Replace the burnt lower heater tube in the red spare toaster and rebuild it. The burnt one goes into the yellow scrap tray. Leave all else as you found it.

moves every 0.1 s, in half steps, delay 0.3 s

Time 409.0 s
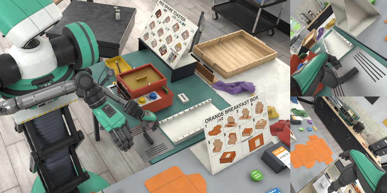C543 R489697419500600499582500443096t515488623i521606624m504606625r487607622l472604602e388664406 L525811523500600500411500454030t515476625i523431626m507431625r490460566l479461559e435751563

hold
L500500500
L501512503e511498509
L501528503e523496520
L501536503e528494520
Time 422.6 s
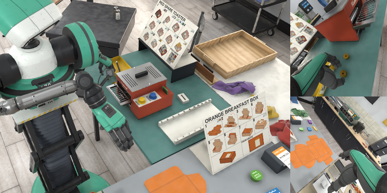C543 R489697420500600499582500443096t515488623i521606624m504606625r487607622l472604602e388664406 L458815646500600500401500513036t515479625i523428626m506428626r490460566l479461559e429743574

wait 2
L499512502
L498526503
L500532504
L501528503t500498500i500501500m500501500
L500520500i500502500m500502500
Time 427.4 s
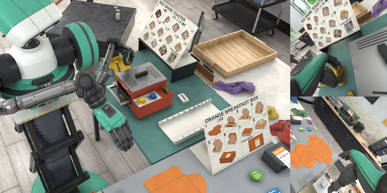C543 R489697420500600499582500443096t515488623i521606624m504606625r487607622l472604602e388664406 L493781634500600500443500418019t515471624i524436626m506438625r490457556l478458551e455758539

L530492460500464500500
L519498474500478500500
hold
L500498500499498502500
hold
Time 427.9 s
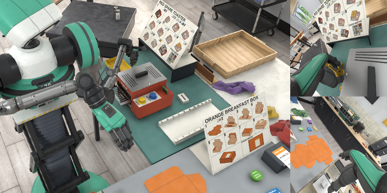C543 R489697419500600499582500443096t515488623i521606624m504606625r487607622l472604602e388664406 L502775625500600500473500404019t515471624i524437625m506438625r490457556l478458551e466756528

hold
hold
L498506499
L496514500
L496516500
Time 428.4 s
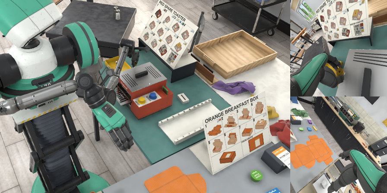C543 R489696420500600499582500443096t515488623i521606624m504606625r487607622l472604602e388664406 L502775623500600500478500403019t515471624i524436625m506438625r490457556l478458551e467756526

L498512499
L500508500
L500508500
hold
hold
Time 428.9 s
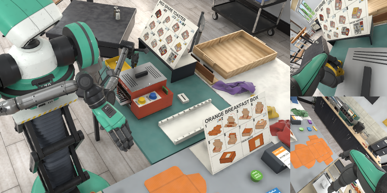C543 R489697420500600499582500443096t515488623i521606624m504606625r487607622l472604602e388664406 L502777623500600500477500403019t515471624i524436625m506438625r490457556l478458551e466756525

hold
L503500499
L504500500
L502500501
L498500503
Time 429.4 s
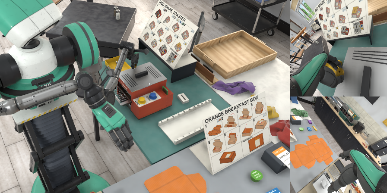C543 R489697419500600499582500443096t515488623i521606624m504606625r487607622l472604602e388664406 L502778623500600500477500403019t515471624i524436625m506438625r490457556l478458551e466756525

L494498501
L496498500
L496498495
L499500494
L500500496
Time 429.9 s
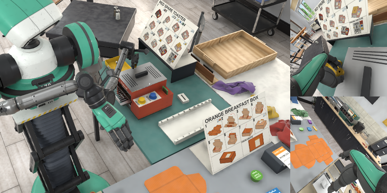C543 R489697419500600499582500443096t515488623i521606624m504606625r487607622l472604602e388664406 L502778623500600500477500403019t515471624i524436625m506438625r490457556l478458551e466756525

L504500498
hold
L501502503
L500502504
hold
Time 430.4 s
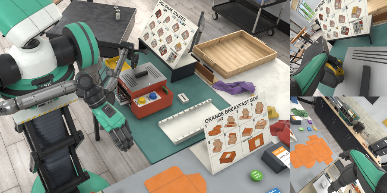C543 R489697419500600499582500443096t515488623i521606624m504606625r487607622l472604602e388664406 L502778623500600500477500403019t515471624i524436625m506438625r490457556l478458551e466756525

hold
hold
L500496500
L500490500
L500480500
L500476500
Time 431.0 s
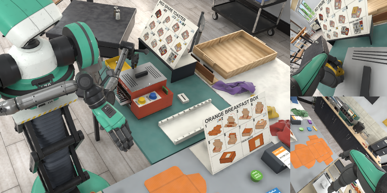C543 R489697419500600499582500443096t515488623i521606624m504606625r487607622l472604602e388664406 L502778623500600500477500403019t515471624i524436625m506438625r490457556l478458551e466756525

L500482500
L499492502t501486496i499510497m501504499
hold
hold
hold
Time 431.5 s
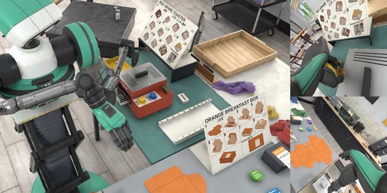C543 R489697420500600499582500443096t515488623i521606624m504606625r487607622l472604602e388664406 L502774623500600500477500403019t515471624i524436625m506438625r490457556l478458551e467756526

L500508500
L501516498
L499516497
L500512500
L500508500
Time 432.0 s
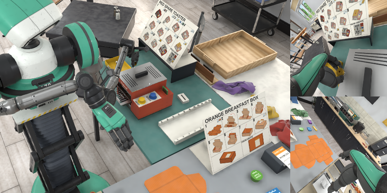C543 R489697420500600499582500443096t515488623i521606624m504606625r487607622l472604602e388664406 L502775623500600500477500403019t514471624i524437625m507437625r490457556l478458551e467756526

L500508500
hold
hold
hold
L500504500
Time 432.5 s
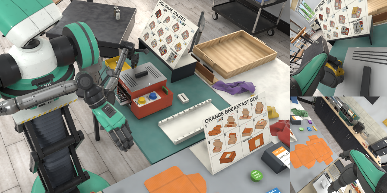C543 R489697420500600499582500443096t515488623i521606624m504606625r487607622l472604602e388664406 L502778623500600499477499403019t514471624i524437625m507437625r490457556l478458551e466756525

L500508500500508500500
L498508499500546500500t503486496m499506498
L498504499500588500500
L497498498500612500500e440512564
L497498498499612497500t502490498i498508498m500504499e459504571
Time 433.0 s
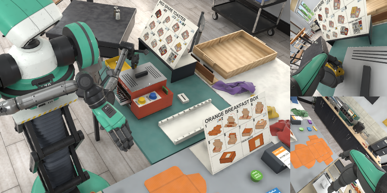C543 R489697420500600499582500443096t515488623i521606624m504606625r487607622l472604602e388664406 L502779623500600500473500404019t514471624i524436625m507437625r490457556l478458551e465756525

L499498497499574497500t500497499i499503499m500501499
L499496497499532497500t499501500i500501500m500499500
Lt499502500i501500500
Lt499502500i500499500m500498500
Lt500503500i500498500m500498500
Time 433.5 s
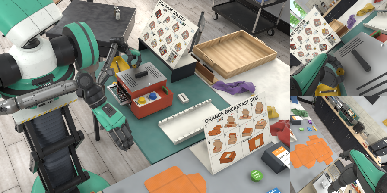C543 R489696420500600499582500443096t515488623i521606624m504606625r487607622l472604602e388664406 L502779624500600500414500449021t516471624i524435626m506437625r490457556l478458551e453758539

Lt500505500i500495499m500493499r500501501l500501501
Lt500504500i500495499r500501502l501502503
Lt500502500i499497499r500502506l500502505
Li499500500m500499500r500501504l500501503
Lm500501500r500501507l500500502
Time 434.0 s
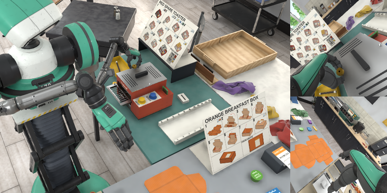C543 R489697419500600499582500443096t515488623i521606624m504606625r487607622l472604602e388664406 L502779623500600500413500450030t515476624i524431625m506431625r490457556l478459552e453758539

Lr500501505l501500502
Lr500501503
Lr500500501l500500502
Lr500500501l500500502
hold
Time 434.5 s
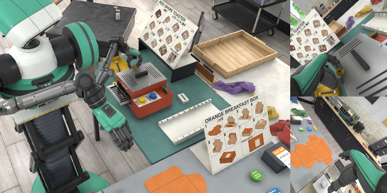C543 R489697419500600499582500443096t515488623i521606624m504606625r487607622l472604602e388664406 L502779623500600500413500450033t515477624i524430625m506429625r490460565l479461557e453758539

L500500500500482500500t500501500i500499500m500499500l500500502
L500500500500448500500
L501500498499420502500
L501500498501408503500e570488428
L501498498502406501500
L503498499502408501500
L502498501502428501500
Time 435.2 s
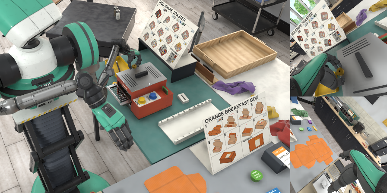C543 R489696420500600499582500443096t515488623i521606624m504606625r487607622l472604602e388664406 L502779623500600499432500427034t515478624i524429625m506428625r490460566l478461560e458758532

L501498503501460503500
hold
hold
L498500499
hold
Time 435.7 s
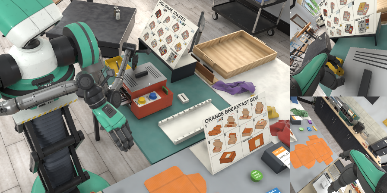C543 R490697419500600499582500443096t515488623i521606624m504606625r487607622l472604602e388664406 L502779623500600500490500400035t515478624i524429625m506428625r490460566l478461560e474753521

hold
L492500516
L486500534
L482500539
L490500531
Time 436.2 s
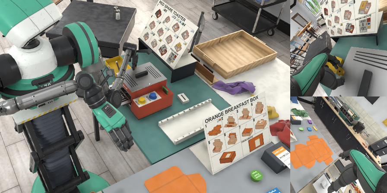C543 R489697419500600499582500443096t515488623i521606624m504606625r487607622l472604602e388664406 L502779623500600500491500400035t515478624i524429625m506428625r490460566l478461560e474753521

L497500527t501493500
L511498524t502492500
L521498518t504491499
L530500509t506491499
L533500500
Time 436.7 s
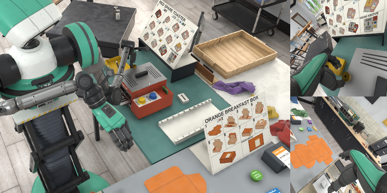C543 R489697419500600499582500443096t515488623i521606624m504606625r487607622l472604602e388664406 L499779630499600500491500400040t512483624i524429625m506428625r490460566l478461560e474754528

L535502489t509498500
L527504479t508504501
L520502472t506508502
L503502473t502509502
L492500476t499508502
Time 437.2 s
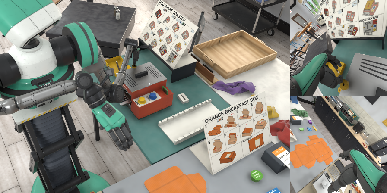C543 R489696420500600499582500443096t515488623i521606624m504606625r487607622l472604602e388664406 L504779633500600500491500400025t514468622i524429625m506428625r490460566l478461560e477753530

L480500483t497504501
L475498491t495502500
L470500502
L469500511t493498499
L474500519t493496499
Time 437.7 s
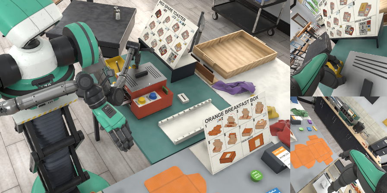C543 R489697419500600499582500443096t515488623i521606624m504606625r487607622l472604602e388664406 L505779627500600500491500400035t521478625i524429625m506428625r490460566l478461560e476753525

L484498525t493492499
L496498528t496491499
L509500527t500491499
L520500517t502494499
L528500508t504496500
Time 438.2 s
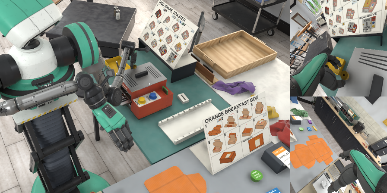C543 R489697419500600499582500443096t515488623i521606624m504606625r487607622l472604602e388664406 L499779629500600500491500400040t512483625i524429625m506428625r490460566l478461560e474754526

L532500499t505499500
L531500489t506502501
L526502478t507506501
L517502473t507509502
L504504472t506512503
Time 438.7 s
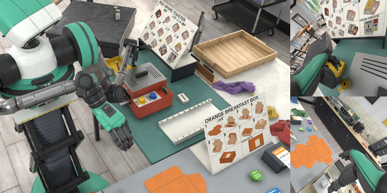C543 R489696420500600499582500443096t515488623i521606624m504606625r487607622l472604602e388664406 L503779633500600500491500400027t509470623i524429625m506428625r490460566l478461560e477753530

L491504473t502514503
L480502480t499513502
L472498492t498507501
L470500502t497503500
L472500511t496500500
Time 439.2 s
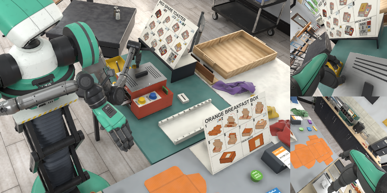C543 R490697419500600499582500443096t515488623i521606624m504606625r487607622l472604602e388664406 L506779627500600500491500400034t519477625i524429625m506428625r490460566l478461560e477753526

L478500517500500500500t496496499
L486500522t497494499
L498500525t498492499
L510500525t499490499
L520500520t501489499
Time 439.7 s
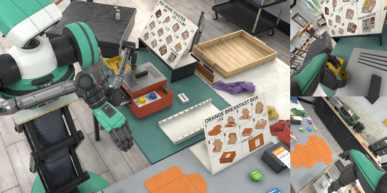C543 R489697419500600499582500443096t515488623i521606624m504606625r487607622l472604602e388664406 L500779628500600500491500400043t516487625i524429625m506428625r490460566l478461560e474753525

L529500511t504489499
L533498500t507491499
L535500489t509495500
L530504479t509501501
L520504472t508506502
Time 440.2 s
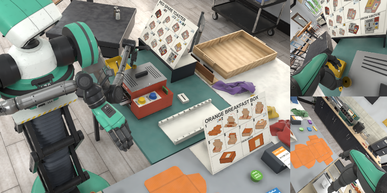C543 R489696420500600499582500443096t515488623i521606624m504606625r487607622l472604602e388664406 L501779633500600500491500400034t508477623i524429625m506428625r490460566l478461560e476753530

L504504472t505509502
L491502473t501510502
L481498471t498508502
L474498469t497507501
L480500480t496504500
